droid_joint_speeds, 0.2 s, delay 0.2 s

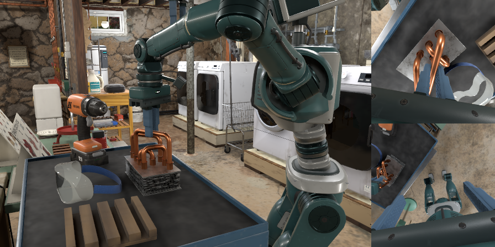R joints 154 -7 -135 46 -14 110 -141, 415 -6 446, 0 0 -100, 0 -100 0, 110. L joints -34 126 36 111 -64 76 17, 411 301 145, 0 0 -100, 37 93 0, 12. Torso joints 451. Base. Camera 130 1074 344, 23 -95 -21, -97 -24 -1

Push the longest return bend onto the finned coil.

[0.02, 0.02, 0.00, 0.04, 0.00, -0.01, 0.00, 0.00, 0.03, -0.01, 0.00, 0.02, 0.00, 0.00, 0.02, 0.76, 0.001, 0.000, 0.000, 0.00]
